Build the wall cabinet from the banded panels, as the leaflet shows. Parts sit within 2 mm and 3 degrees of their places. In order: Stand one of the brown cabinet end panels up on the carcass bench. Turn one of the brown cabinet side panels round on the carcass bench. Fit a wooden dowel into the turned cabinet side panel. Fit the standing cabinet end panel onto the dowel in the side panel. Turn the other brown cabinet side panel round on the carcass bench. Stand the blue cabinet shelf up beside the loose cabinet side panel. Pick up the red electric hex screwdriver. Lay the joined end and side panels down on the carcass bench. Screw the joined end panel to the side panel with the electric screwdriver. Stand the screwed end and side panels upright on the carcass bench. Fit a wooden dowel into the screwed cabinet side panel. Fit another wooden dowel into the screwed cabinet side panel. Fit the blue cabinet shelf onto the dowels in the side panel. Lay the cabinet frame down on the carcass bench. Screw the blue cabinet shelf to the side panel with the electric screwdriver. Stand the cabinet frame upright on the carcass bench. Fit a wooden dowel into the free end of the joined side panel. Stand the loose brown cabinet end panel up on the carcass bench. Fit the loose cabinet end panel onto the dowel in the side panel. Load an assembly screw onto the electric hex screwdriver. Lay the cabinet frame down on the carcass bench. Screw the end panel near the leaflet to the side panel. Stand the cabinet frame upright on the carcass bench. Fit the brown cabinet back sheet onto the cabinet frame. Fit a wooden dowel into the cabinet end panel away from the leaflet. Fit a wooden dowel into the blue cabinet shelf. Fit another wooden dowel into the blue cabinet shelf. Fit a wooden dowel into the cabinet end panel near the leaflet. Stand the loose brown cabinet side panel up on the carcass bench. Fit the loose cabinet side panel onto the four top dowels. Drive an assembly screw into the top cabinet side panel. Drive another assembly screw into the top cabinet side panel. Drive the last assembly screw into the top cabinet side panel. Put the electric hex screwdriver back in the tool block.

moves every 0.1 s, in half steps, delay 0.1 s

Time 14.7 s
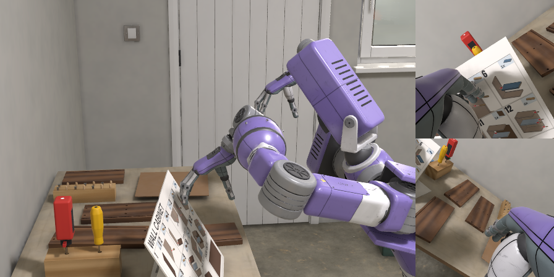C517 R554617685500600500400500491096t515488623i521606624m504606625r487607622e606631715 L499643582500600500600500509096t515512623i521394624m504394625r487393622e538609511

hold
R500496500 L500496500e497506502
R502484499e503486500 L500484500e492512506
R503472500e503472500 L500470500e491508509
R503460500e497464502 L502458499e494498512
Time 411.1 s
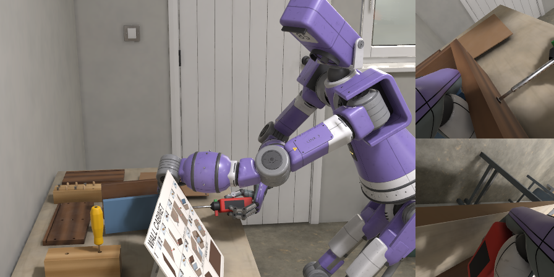C517 R516686664403514482523555420034t500521622i522566625m506574626r486566621e561659763 L471689652500600501516501401010t512466624i520441625m504441625r488442621e543635616

hold
hold
hold
hold
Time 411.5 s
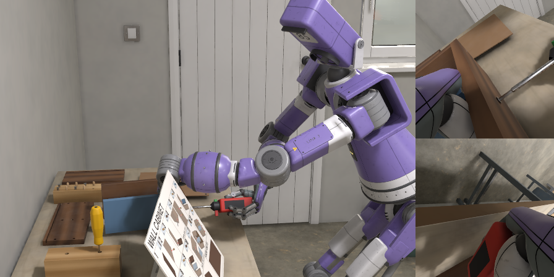C517 R516686664403514482522555420034t499521622i522566625m506574626r486566621e561659763 L471689652500600501516501401010t512466624i520441625m504441625r488442621e543635616

hold
hold
hold
R473500500
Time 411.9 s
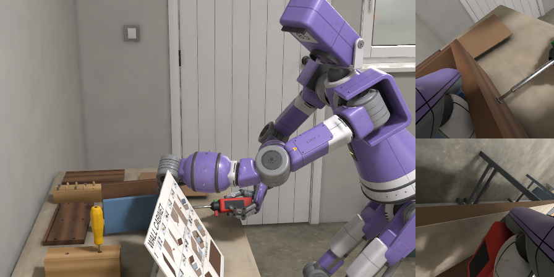C517 R516686664403513482522555419034t500521622i522566625m506574626r486566621e561659763 L471689652500600501516501401010t512466624i520441625m504441625r488442621e543635616

hold
hold
R471500499
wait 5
R474500498
hold
R471500499
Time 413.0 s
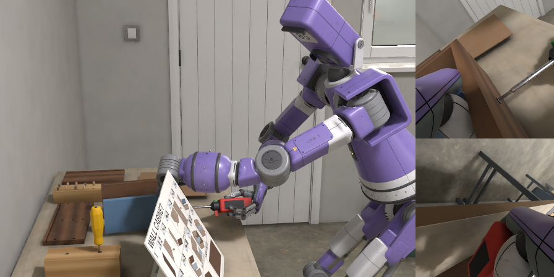C517 R516686664403513482522555419034t500521622i522566625m506574626r486566621e561659764 L471689652500600501516501401010t512466624i520441625m504441625r488442621e543635616

hold
hold
R474498498
hold
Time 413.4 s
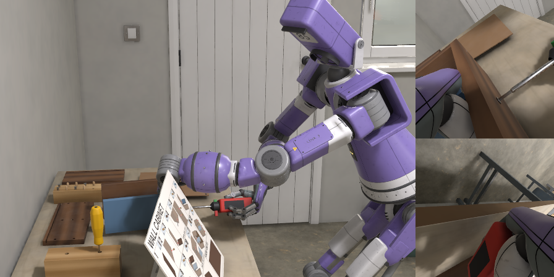C517 R516687664403513482522555420034t499521622i522566625m506574626r486566621e561659763 L471689652500600501516501401010t512466624i520441625m504441625r488442621e543635616

hold
hold
hold
R473500500
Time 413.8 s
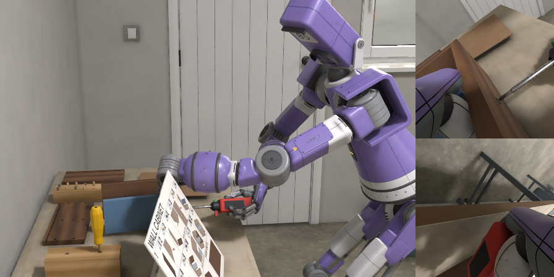C517 R516686664403514483522556420034t499521621i522566625m506574626r486567621e561659763 L471689652500600501516501401010t512466624i520441625m504441625r488442621e543635616

hold
hold
hold
R473500500
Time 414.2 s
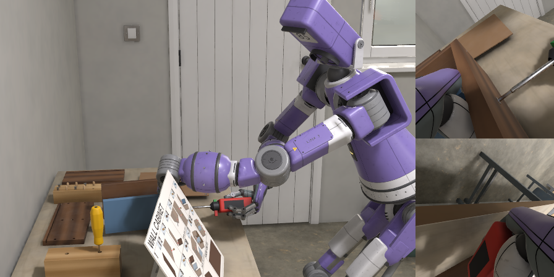C517 R516686664403514482522555420034t500521622i522566625m506574626r486566621e561659763 L471689652500600501516501401010t512466624i520441625m504441625r488442621e543635616

hold
hold
R471500499
R471500499
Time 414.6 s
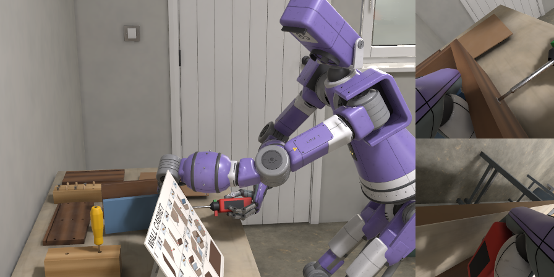C517 R516686664403514482522555420034t499521621i522566625m506574626r486567621e561659763 L471689652500600501516501401010t512466624i520441625m504441625r488442621e543635616

hold
hold
hold
hold
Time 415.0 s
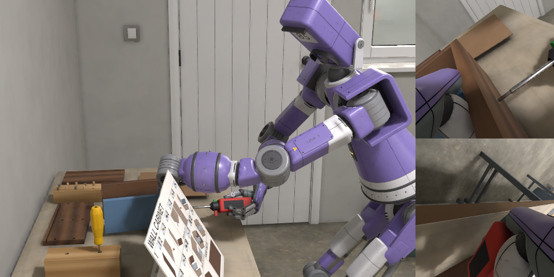C517 R515686663403514482522555420034t500521622i522566625m506574626r486566621e561659763 L471689652500600501516501401010t512466624i520441625m504441625r488442621e543635616

hold
hold
hold
hold
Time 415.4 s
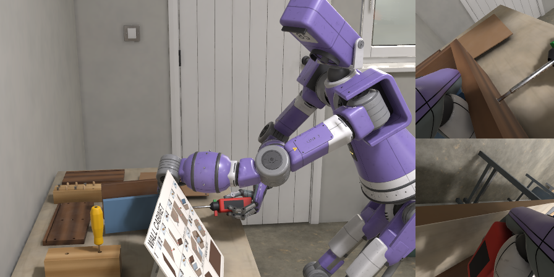C517 R515686663403514482522555419034t500521622i522566625m506574626r486566621e561659763 L471689652500600501516501401010t512466624i520441625m504441625r488442621e543635616

hold
hold
hold
hold
